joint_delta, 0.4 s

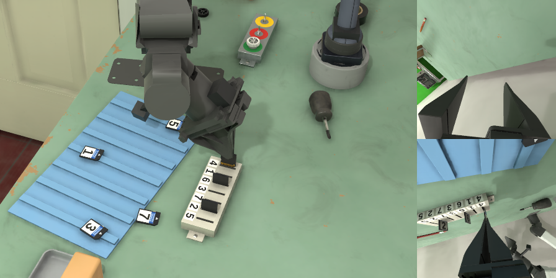R joints 10 -12 137 42 48 -61, 274 -175 48, 6 69 -72, -97 19 11, 1. L joints 2 -33 136 39 83 35, 305 244 119, 60 -15 -78, -35 83 -43, 75. Camera 984 -139 801, -70 -6 -71, -12 99 3

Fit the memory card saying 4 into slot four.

R492514494501487497499
